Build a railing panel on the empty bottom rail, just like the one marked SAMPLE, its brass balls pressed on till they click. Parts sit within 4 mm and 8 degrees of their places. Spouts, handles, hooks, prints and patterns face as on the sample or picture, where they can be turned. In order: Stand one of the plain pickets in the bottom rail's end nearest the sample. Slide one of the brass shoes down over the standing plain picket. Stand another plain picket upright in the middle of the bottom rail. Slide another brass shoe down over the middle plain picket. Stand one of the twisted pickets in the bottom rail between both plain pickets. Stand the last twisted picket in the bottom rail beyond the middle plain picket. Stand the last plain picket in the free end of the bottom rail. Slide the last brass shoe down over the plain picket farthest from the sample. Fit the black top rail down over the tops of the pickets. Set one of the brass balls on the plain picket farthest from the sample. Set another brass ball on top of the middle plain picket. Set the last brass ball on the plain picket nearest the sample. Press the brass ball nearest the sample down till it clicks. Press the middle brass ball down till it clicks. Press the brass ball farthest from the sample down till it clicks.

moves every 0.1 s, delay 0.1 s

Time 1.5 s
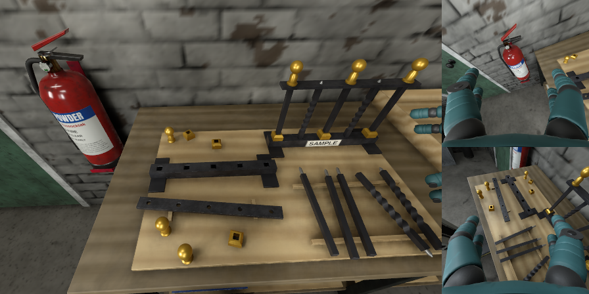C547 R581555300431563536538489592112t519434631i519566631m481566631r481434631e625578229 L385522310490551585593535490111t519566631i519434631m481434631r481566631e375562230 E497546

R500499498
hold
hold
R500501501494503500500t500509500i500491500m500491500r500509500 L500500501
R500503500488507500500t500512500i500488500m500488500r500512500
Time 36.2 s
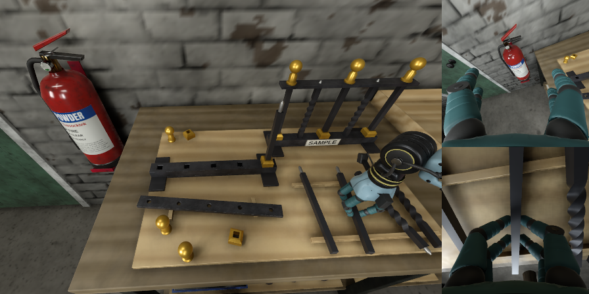C547 R594627314500600500600500492008t519488631i519513631m481512631r481488631e629557248 L385522311490551585593535490111t519566631i519434631m481434631r481566631e375561232 E497546

Ri500462474m500463474
hold
hold
R500491499
R500482499500500501500
R497471499499501503500
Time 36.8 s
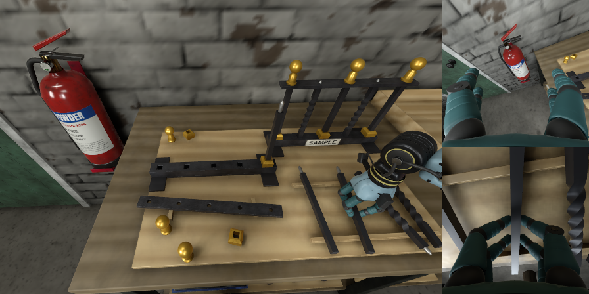C547 R594625314500600500600500492007t519489630i519513631m481512631r481488630e629556248 L385522311490551585593535490111t519566631i519434631m481434631r481566631e375561231 E497546

R494465497498503508500
R493464497495506517500
R492467497493509525500
R491469498491511532500
R490469498490512536500
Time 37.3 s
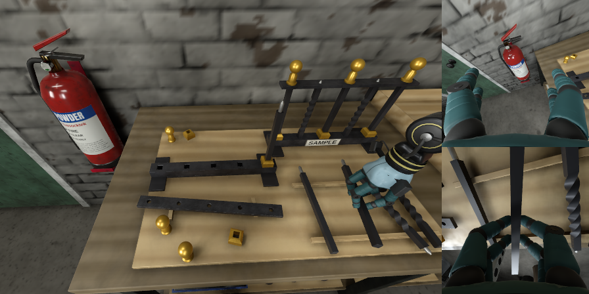C547 R590613313476597494596522483007t519489630i519513631m481512631r481488630e630553245 L385522311490551585593535490111t519566631i519434631m481434631r481566631e375561232 E497546

R488467498490511537500
R486466498490510538500
R483465498490509538500
R481464498490508538500
R479463498490506538500
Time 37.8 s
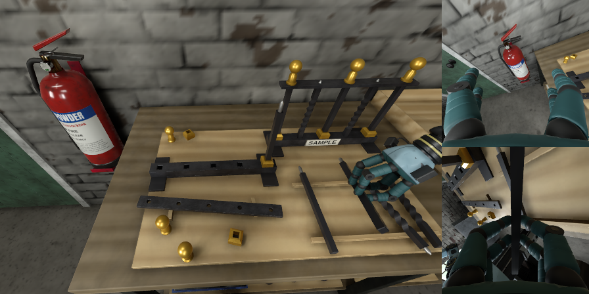C547 R583599312430570488569563465007t519489630i519513631m481512631r481488630e630552243 L385522311490551585593535490111t519566631i519434631m481434631r481566631e375561231 E497546

R478463498490504538500
R476464499489503538500
R474465499489502538500t500525486
R472465500489500538500
R471466500488499538500
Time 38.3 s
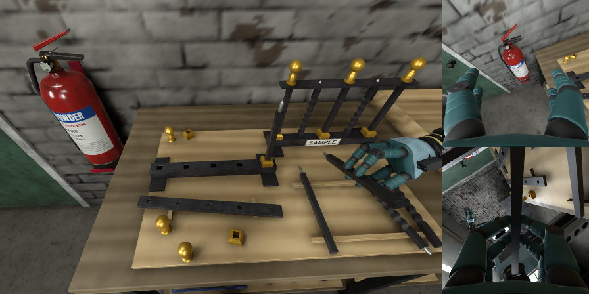C547 R572583312404523484528583451007t519489630i519513631m481512631r481488630e629555246 L385522311490551585593535490111t519566631i519434631m481434631r481566631e375561231 E497546

R470467501488497538500
R469469502488495537500e495517521
R467471503488494537500e492521524
R466472504487492536500
R464474505487490536500
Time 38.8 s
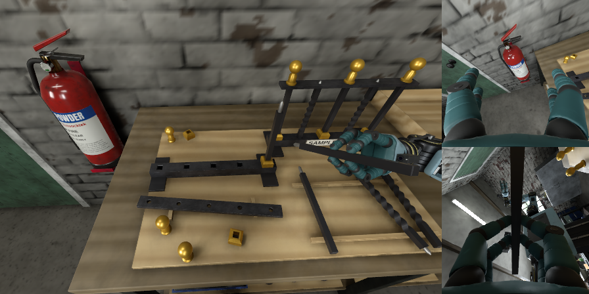C547 R561571313406474479491579439007t519489630i519513631m481512631r481488630e628561252 L385522311490551585593535490111t519566631i519434631m481434631r481566631e375561231 E497546

R464476505486488535500
R463478506486487535500
R463480507486486534500
R463482508485484534500
R463485509485482533500
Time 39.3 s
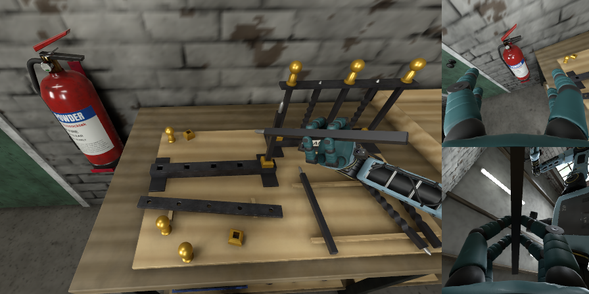C547 R546561316436428474470555422007t519489630i519513631m481512631r481488630e620575266 L385522311490551585593535490111t519566631i519434631m481434631r481566631e375561231 E497546

R463488509484481532500e451538534
R463491510484479531500
R464494511484478530500
R464497511484476530500
R465500511483475529500
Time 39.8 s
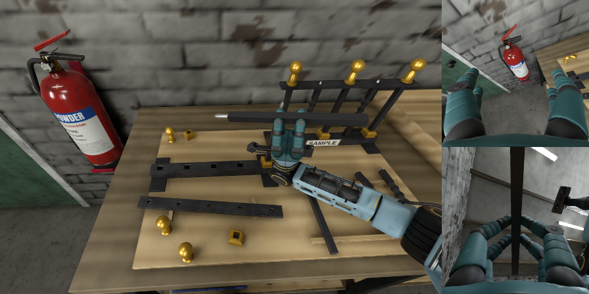C547 R533557321482404481477523405007t519489630i519513631m481512631r481488630e600591279 L385522311490551585593535490111t519566631i519434631m481434631r481566631e376562231 E497546

R466502512482474528500t500524487i500462473m500462473
R468504512482473527500
R470507513481472527500e439523496
R471509513481471526500e442524487
R473511514481470526500e447523480
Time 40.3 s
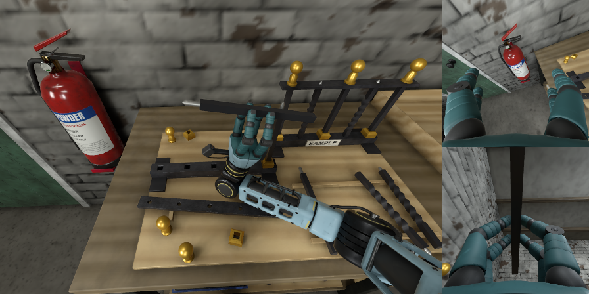C547 R520559327524403508511495401007t519489630i519513631m481512631r481488630e574602283 L385522311490551585593535490111t519566631i519434631m481434631r481566631e376562231 E497546

R475513513480469525500e456518480
R477516513480469524500
R479517513479469523500
R481518513479469522500
R483519513478469521500
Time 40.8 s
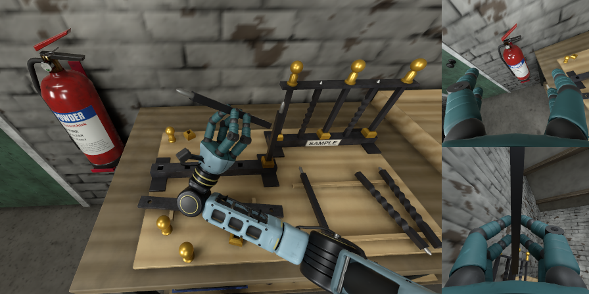C547 R510566335543427552559480422007t519489630i519513631m481512631r481488630e555610274 L385522311490551585593535490111t519566631i519434631m481434631r481566631e376561231 E497546

R484520512478469521500
R486520511478470520500e504510483
R488520511477470520500e509510484
R490520510477471518500e514509485
R492520510476471518500e516509484
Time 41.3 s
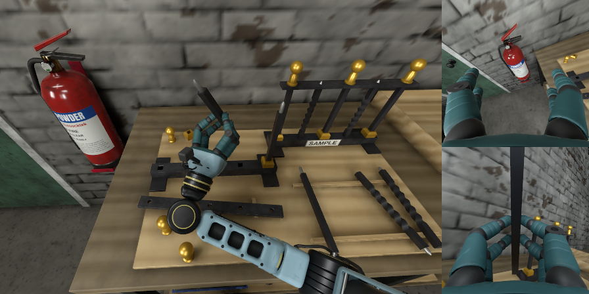C547 R503576342530461587590483461007t519489630i519513631m481512631r481488630e556615267 L385522311490551585593535490111t519566631i519434631m481434631r481566631e376561231 E497546

R493520509475472517500e519508485
R494520508475473516500
R494522508479476513500
R495525508483481510500
R496527507490488506500
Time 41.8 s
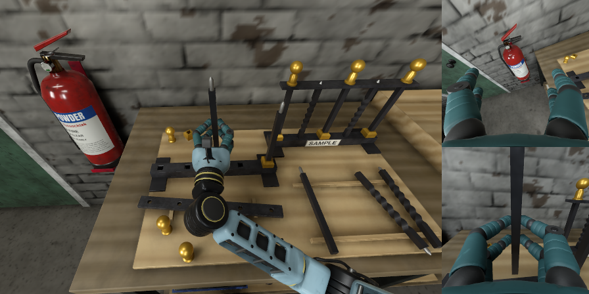C547 R499585346503494600600496496007t519489630i519513631m481512631r481488630e561617262 L385522311490551585593535490111t519566631i519434631m481434631r481566631e376561231 E497546

R498527505
R499519503
hold
hold
R502500499
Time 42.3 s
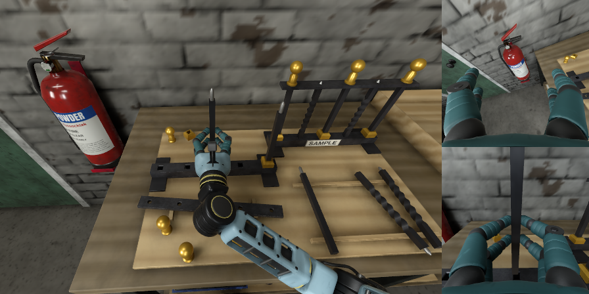C547 R498594348496500600600500504007t519489630i519513631m481512631r481488630e565618260 L385522311490551585593535490111t519566631i519434631m481434631r481566631e376561231 E497546

hold
hold
hold
hold
R502498498t500523488r500535475
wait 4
R501503498499500499500t500520490i500465477m500466477r500532479
R501507497t500518492i500468480m500469480r500529482
R501510497t500516493i500470482m500471482r500527484
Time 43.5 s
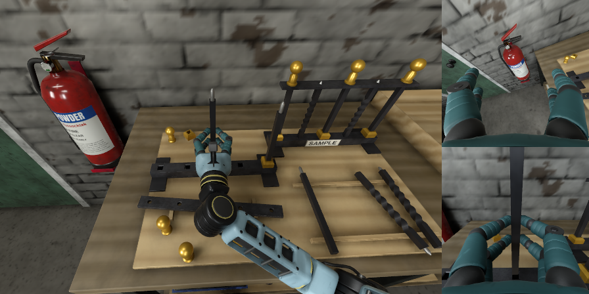C547 R498594348496501600600499504008t519489630i519513631m481512631r481488630e565618260 L385522311490551585593535490111t519566631i519434631m481434631r481566631e376561231 E497546

R501510498t500515494i500472484m500472484r500525486
R501512498i500473485m500474485r500524487
R501514499t500514494i500474486m500474486r500523487
R501517498i500475486m500475486
R501515499i500475487r500522488
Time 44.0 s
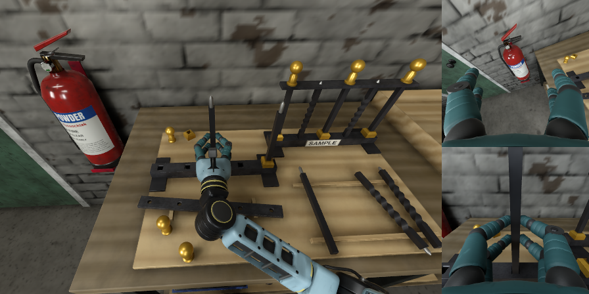C547 R498600348496501600600498504008t519488631i519513631m481512631r481488630e566619258 L385522311490551585593535490111t519566631i519434631m481434631r481566631e376561231 E497546

R501510498t500514495i500476487m500476487
hold
Rt500513495
Rr500522489
Ri500477488
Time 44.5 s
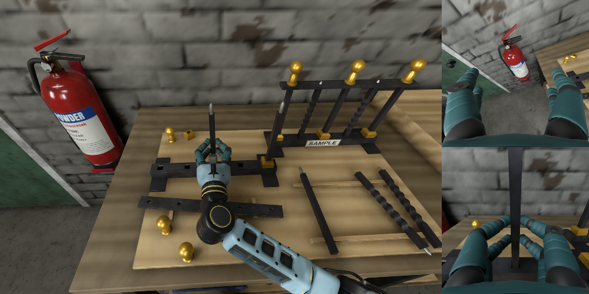C547 R498603347496501600600498504008t519488631i519512631m481512631r481487630e567619257 L385522311490551585593535490111t519566631i519434631m481434631r481566631e376561231 E497546

hold
R501500499t500507498i500488495m500488495r500511495 L502500499499501498500t500488500i500512500m500512500r500488500
Rt500501500i500499500m500501500r500500499 L503501499495502493500
Rt500498500i500502500m500502500r500498500 L507507501491504486500t500489500i500511500m500511500r500489500
Rt500496500i500504500m500504500r500496500 L515516504486507479500t500489499i500510499m500510499r500490499
Rt500489499i500510499m500510499r500490500 L526530507484511475500t500489500i500511500m500511500r500489500
Rt500482499i500518499m500517499r500483500 L537542509483514474500t500489500i500511500m500511500r500489500
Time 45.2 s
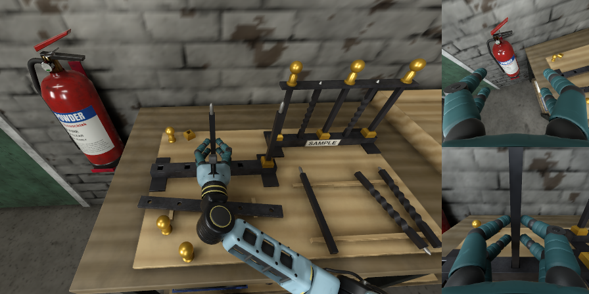C547 R498603348496501600600498504015t519485632i519516631m481516631r481484631e566619258 L388526312504560580597518482085t519550631i519448631m481448631r481552631e376559232 E497546

R502500494t500486500i500513500m500513500r500487501 L546551509485516476500t500490500i500512500m500512500r500488500
R502498485t500493500r500492500 L553554508488517479500t500495500i500505500m500505500r500495500
R503497478501498498500i500502500e511502493 L557555507490518482500t500496500i500504500m500504500r500496500
R504497475503494495500r500499500 L559555505493518484500t500498500i500503500m500503500r500497500
R507499477506488490500 L560554503495518487500t500491499i500513499m500513499r500487499
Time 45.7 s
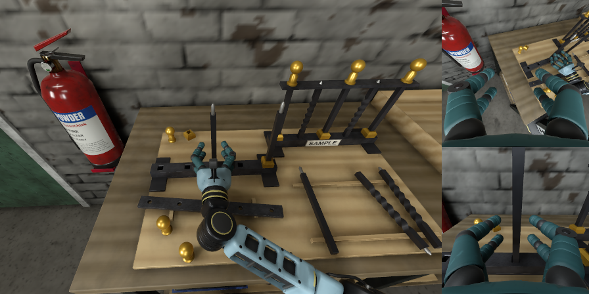C547 R498603343495501600600497505044t519470631i519530631m481529631r481470631e568619256 L408547315540568562590484460063t519539631i519459631m481459631r481541631e377565232 E497546

R513500479510481485500 L562553502497517489500t500497500i500505500m500505500r500495500e507526494
R520501482513476479500 L563551500498517490500t500501500i500501500m500501500r500499500e506520493
R529501483515472475500 L565550498499517492500i500496500m500496500r500504500e505515494
R538502484516471472500 L565549496500518493500e503510497
R547503486517471471500 L566548494502518494500e502505500
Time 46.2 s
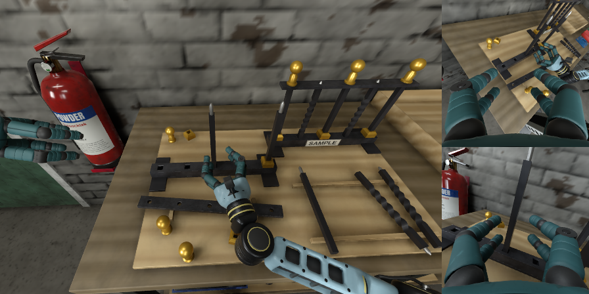C547 R506603335461491592588466534044t519470631i519530631m481530631r481470631e598609255 L435570316564563545573469440057t519537631i519463631m481463631r481536631e379575230 E497546

R551503487516473470500 L565545493503518495500
R553503489514475471500 L563541492504518497500
R551503491512478473500 L559536491504517498500
R549503493510481475500 L552532490504515499500
R546503494509483477500 L548531490504514500500e499492525
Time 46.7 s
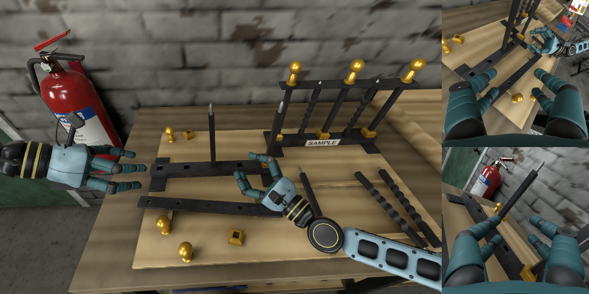C547 R523604330432495573556432548044t519470631i519530631m481530631r481470631e620586251 L458586314575558531557468424058t519538631i519463631m481463631r481537631e377572233 E497546

R544503495508485478500 L547530490505514501500
R543502496508486479500 L553530488506517502500
R543502496507487479500 L560530485507520503500
R545502495507487479500 L566531483508522506500
R549502495507486477500 L569532480510524508500
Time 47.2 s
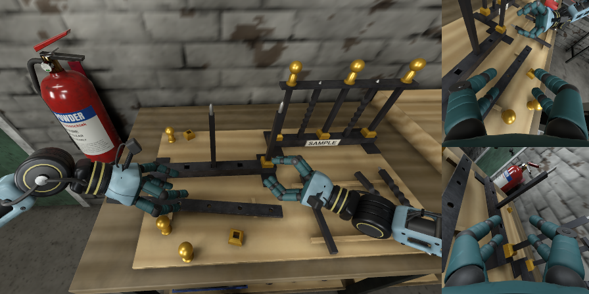C547 R542606327419512557519414547044t519470631i519530631m481530631r481470631e629560246 L482600308580558516536475410058t519538631i519463631m481463631r481537631e385585248 E497546

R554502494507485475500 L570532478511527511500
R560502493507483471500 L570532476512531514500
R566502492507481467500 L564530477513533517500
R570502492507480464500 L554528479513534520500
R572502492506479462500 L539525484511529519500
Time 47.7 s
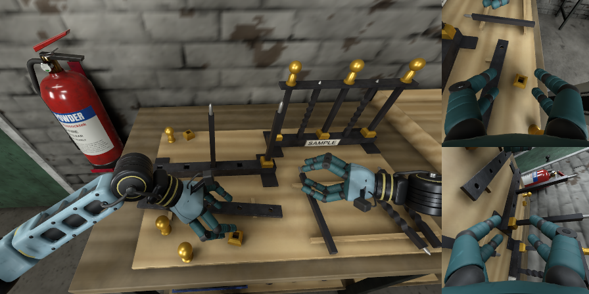C547 R566607324418541540473411536044t519470631i519530631m481530631r481470631e629544240 L509614299569572494498494400058t519538631i519463631m481463631r481537631e406598269 E497546

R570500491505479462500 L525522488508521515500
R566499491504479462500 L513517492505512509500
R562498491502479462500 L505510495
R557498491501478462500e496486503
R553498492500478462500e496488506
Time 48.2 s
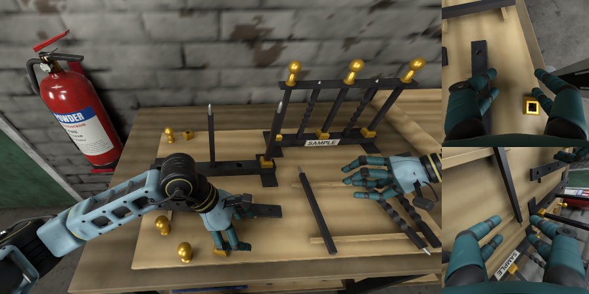C547 R590608321437574523428433519044t519470631i519530631m481530631r481470631e627536238 L515620296557582488479500402058t519538631i519463631m481463631r481537631e415598277 E497546

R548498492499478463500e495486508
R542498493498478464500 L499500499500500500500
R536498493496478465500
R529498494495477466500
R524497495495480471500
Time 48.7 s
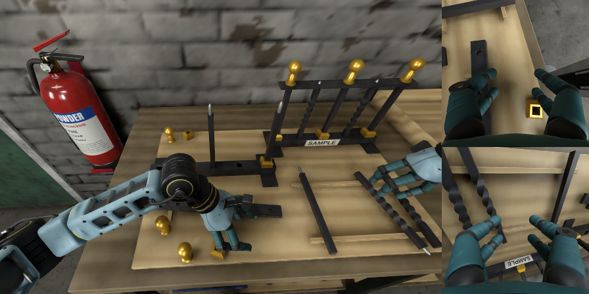C547 R611609317481598505402481489044t519470631i519530631m481530631r481470631e624528242 L515621296556582488479500402058t519538631i519463631m481463631r481537631e415598277 E497546

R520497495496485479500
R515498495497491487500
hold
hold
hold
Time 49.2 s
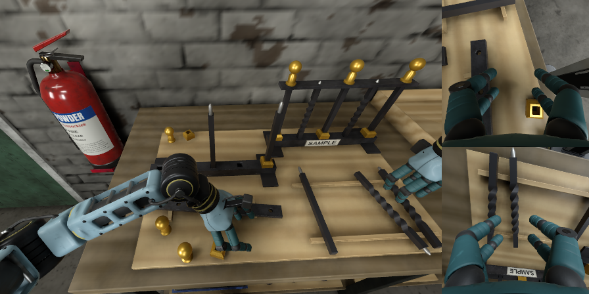C547 R617608316500600499403500476044t519470631i519530631m481530631r481470631e623524245 L515620296556582488479500402058t519538631i519463631m481463631r481537631e416598277 E497546

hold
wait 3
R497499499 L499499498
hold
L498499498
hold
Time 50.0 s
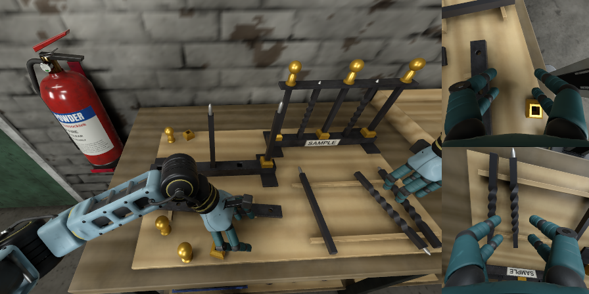C547 R617608316500600499403500476044t519470631i519530631m481530631r481470631e623524245 L515620296556582488479500402058t519538631i519463631m481463631r481537631e415598277 E497546

hold
hold
L500492492500503501500
L497486485500505501500
L483485479500506501500
L468490480501505501500
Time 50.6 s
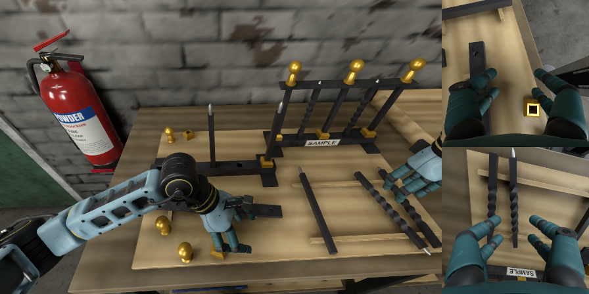C547 R617608316500600499403500476044t519470631i519530631m481530631r481470631e622524245 L515618293555582486476500403058t519538631i519463631m481463631r481537631e415596277 E497546

L465503484
L472513490500502500500
L485514495
L494509498
hold
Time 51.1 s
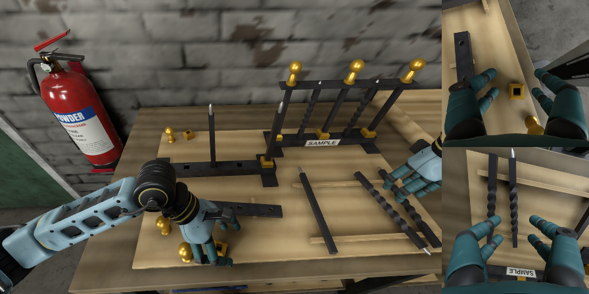C547 R617608316500600499403500476044t519470631i519530631m481530631r481470631e623524245 L505620288555582484472500404058t519538631i519463631m481463631r481537631e406596271 E497546

hold
L498500499
hold
L498504499500499500500t500488500i500512500m500512500r500488500
L499512498500497500500
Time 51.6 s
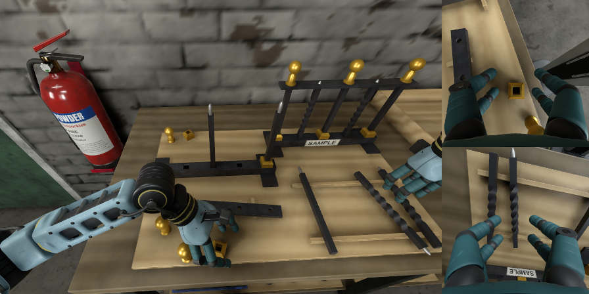C547 R617608316500600499403500476044t519470631i519530631m481530631r481470631e623524245 L504620288555582484472500404058t519537631i519463631m481463631r481537631e405596271 E497546

L499518498500496500500t500488500i500512500m500512500r500488500
L499521497t500495500i500505500m500505500r500495500
L498517498t500496499i500506499m500506499r500494499
Lt500495500i500505500m500505500r500495500
Li500505500m500505500r500495500
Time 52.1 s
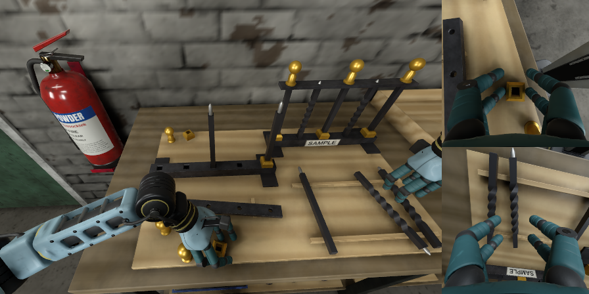C547 R617608316500600499403500476044t519470631i519530631m481530631r481470631e623524245 L504627288555582486476500403031t519524631i519476631m481476631r481524631e404597268 E497546

L499501499t500498500i500503499m500504499r500496499
Lt500497498i500507497m500509497r500491497
Lt500495498i500510497m500513496r500487496
Lt500495498i500509497
Li500505498
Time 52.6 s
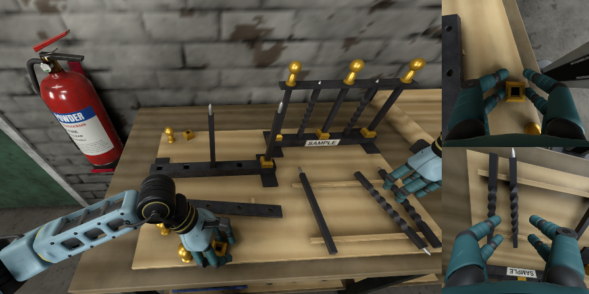C547 R617608316500600499403500476044t519470631i519530631m481530631r481470631e623524245 L504628288555582486476500403018t519518630i519484629m481477631r481523631e404597268 E497546

Li500502499
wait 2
L499492499e502501502
L499482499e503499505
L499468502500498500500
L499456506500496500500
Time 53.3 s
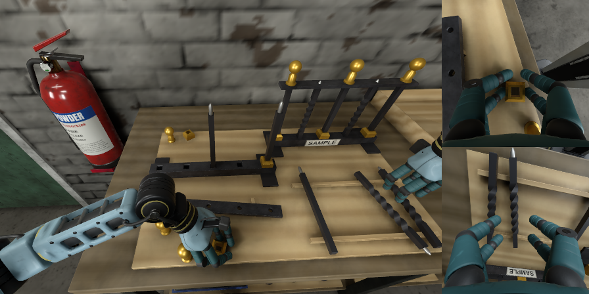C547 R617608316500600499403500476044t519470631i519530631m481530631r481470631e623524245 L504624288555582486476500403010t519515629i519489627m481477631r481523631e405597269 E497546

L498444514500495500500
L497434522500495500500
L497428529500495500500
L497427533500496500500
L497427536501496500500
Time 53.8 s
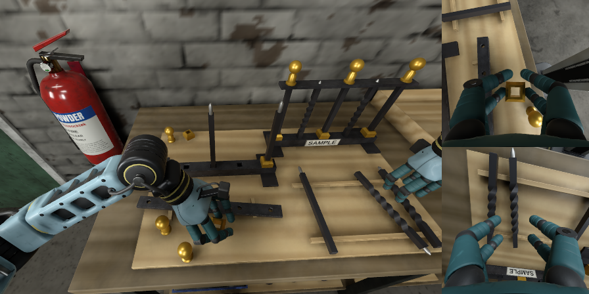C547 R617608316500600499403500476044t519470631i519530631m481530631r481470631e623524245 L504600296556583490483500402010t519515629i519489627m481477631r481523631e409588281 E497546

L496429539501496500500
R499499498 L495431543501495500500
L495433546500495500500
L495436550500495499500
L494440553500495499500e520451520
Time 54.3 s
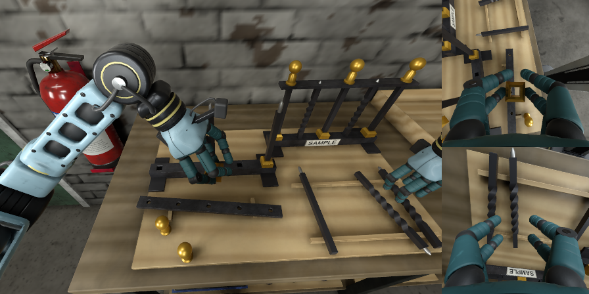C547 R617608316500600499403500476044t519470631i519530631m481530631r481470631e623524245 L502572314556583493489499401010t519515629i519489627m481477631r481523631e417571293 E497546

L494446559501494499500e519449516
L493453563501493500500e522450513
L493470564501492500500e523462510
L493488560501491500500
L494507545502491500500
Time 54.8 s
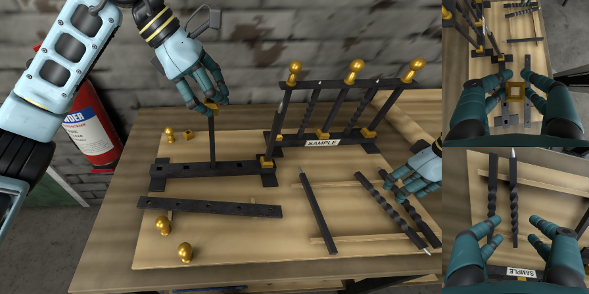C547 R617609316500600499403500476044t519470631i519530631m481530631r481470631e623524245 L500553338556583497496498400010t519515629i519488627m481477631r481523631e426553298 E497546

L496518529502492500500
L496518514
hold
L498504500
hold
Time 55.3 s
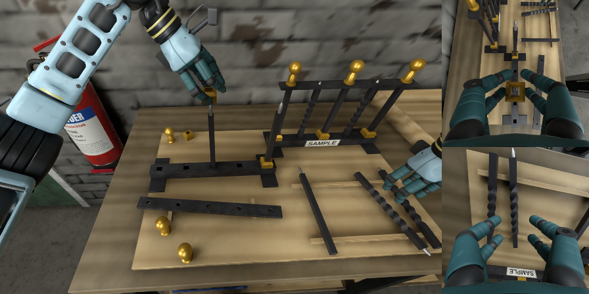C547 R617609315500600499403500476044t519470631i519530631m481530631r481470631e623524245 L499558349556582502504500400010t519515629i519488627m481477631r481523631e427555298 E497546

hold
Lt500501500
L499501499
L499505498500499500500
L500509497500498500500
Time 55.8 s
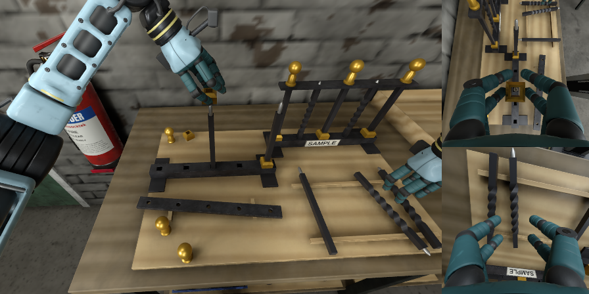C547 R617609315500600499403500476044t519470631i519530631m481530631r481470631e623524245 L500558349556583503505500400011t519516629i519489627m481477631r481523631e427555298 E497546

L500512497t500499500
L500513498
L499515499
L499516499
L498517498
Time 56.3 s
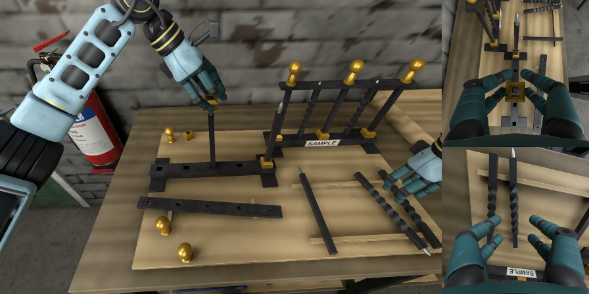C547 R617609315500600499403500476044t519470631i519530631m481530631r481470631e623524245 L500563349556583504506500400010t519515629i519489627m481477631r481523631e426558298 E497546

L498517498
L498515498t500501500
L499511498i500499500m500511496r500489496
hold
L499502499i500500501m500512496r500488496
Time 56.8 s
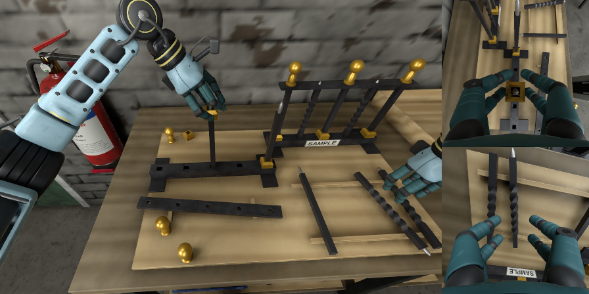C547 R617609315500600499403500476044t519470631i519530631m481530631r481470631e623524245 L500570348556583504506500400011t519516629i519488627m481477631r481523631e424562297 E497546

hold
Lt500499500i500501500m500512497
hold
hold
hold
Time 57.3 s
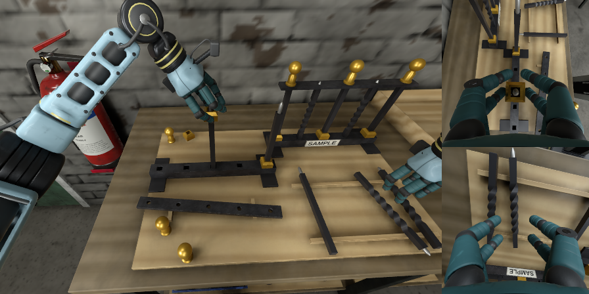C547 R617609315500600499403500476044t519470631i519530631m481530631r481470631e623524245 L500571349556583504506500400010t519515629i519489627m481477631r481523631e424562297 E497546

Lr500488497
L499499498t500501500i500499500m500511497r500489497
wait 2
Lm500512496
Lr500488496
Lt500499500
Li500501500r500488497
L498504498501500499500
L498511498501500497500
L497521498501500493500
L496530499501500488500t500501500i500499500m500511497
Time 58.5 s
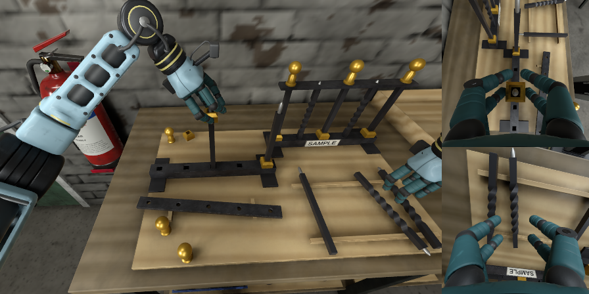C547 R617609315500600499403500476044t519470631i519530631m481530631r481470631e622524245 L500573348558582504506501400010t519515629i519489628m481478630r481523631e422565296 E497546

L495537499501500483500r500488497
L494542498501500480500r500489497
L494544498501500479500r500488496
L494545498501500479500
L496545498501500484500t500499500i500501500
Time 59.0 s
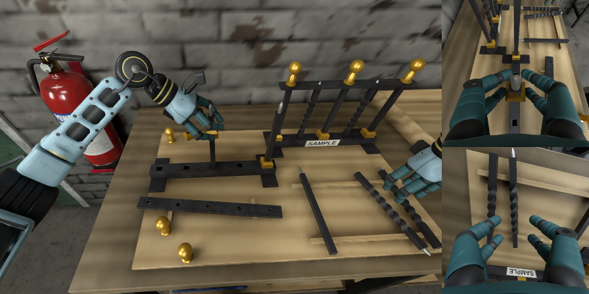C547 R617609315500600499403500476044t519470631i519530631m481530631r481470631e623524245 L499588348576565505506500400012t519516629i519488628m481478631r481523631e415582287 E497546

L497545499
L498545499500500496500
L498545499
L499543498
L499540498t500501500i500499500e506517492
